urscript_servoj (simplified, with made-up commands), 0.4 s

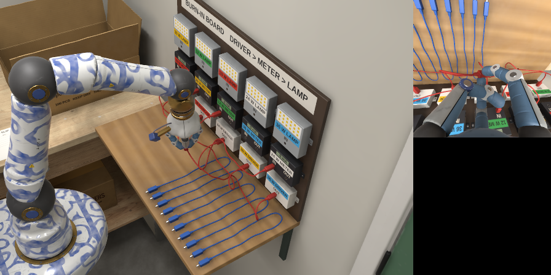R joints 14 8 7 107 9 60 -76, 480 -18 148, 13 14 -98, 42 89 18, 18, tips 0 28 99, 12 1 143, -10 4 143. Torso joints 527. Base. Camera 25 -831 1053, 40 61 -68, 85 -53 2
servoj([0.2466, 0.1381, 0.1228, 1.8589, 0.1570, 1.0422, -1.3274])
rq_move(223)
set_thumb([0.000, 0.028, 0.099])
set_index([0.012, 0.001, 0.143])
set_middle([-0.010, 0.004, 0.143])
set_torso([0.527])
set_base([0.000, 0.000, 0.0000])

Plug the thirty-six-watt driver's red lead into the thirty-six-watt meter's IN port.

servoj([0.2247, 0.1532, 0.0360, 1.8187, 0.1613, 0.8010, -0.7013])
rq_move(249)
set_index([-0.002, 0.000, 0.135])
set_middle([0.005, 0.003, 0.134])
